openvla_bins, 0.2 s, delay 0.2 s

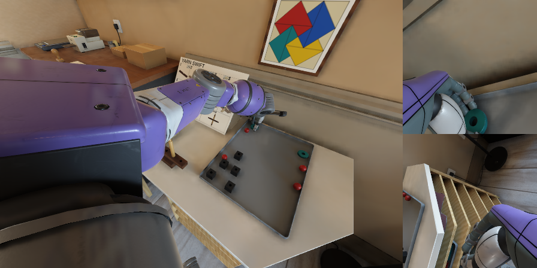R 76 431 274, -23 -56 79, 74 42 52, 4, tips 15 37 125, 21 56 125, 4 56 125, -12 57 122. L 284 -45 757, 0 72 70, -22 68 -70, 35, tips 15 -20 125, 24 -70 125, 6 -71 125, -10 -40 63. Base. Head 63 44. Camera 512, 0 -72 -70

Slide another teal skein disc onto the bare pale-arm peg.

128 128 128 128 128 128 10 128 128 128 128 128 128 128 128 128 128 128 128 128 126 126 128 128 128 54 128 128 128 128 128 128 128 128 128 128 128 128 128 128 128 128 128
